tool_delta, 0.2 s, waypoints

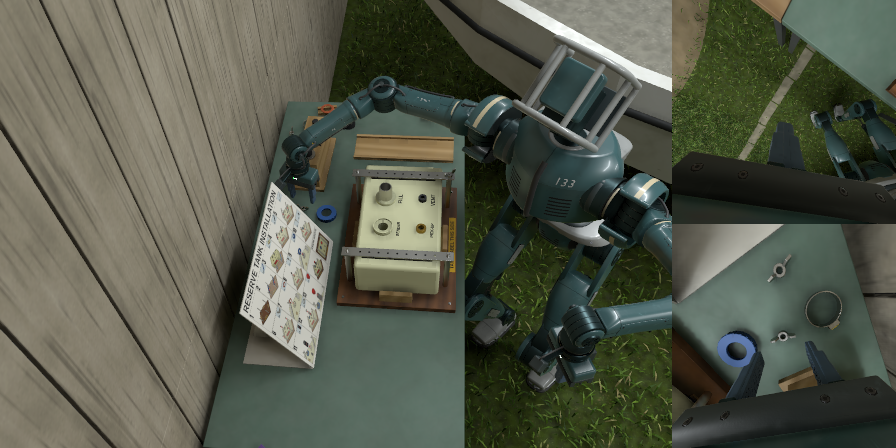R -219 1537 1357, 0 100 0, -91 0 41, 58. L 373 1302 615, 0 100 0, -21 0 98, 0. Base. Camera 1593, -6 78 63, 100 8 0

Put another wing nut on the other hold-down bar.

R509500526 L500500500500500499501 B500500500
